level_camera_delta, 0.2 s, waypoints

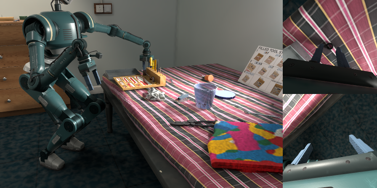R -232 397 1217, 32 94 -12, -15 -8 -99, 110. L 45 545 2104, 1 100 -1, 90 -1 -43, 37. Base. Camera 575, 0 34 94, 100 0 0

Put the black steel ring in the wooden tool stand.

R500500500 L500512499500500500500 B500500500
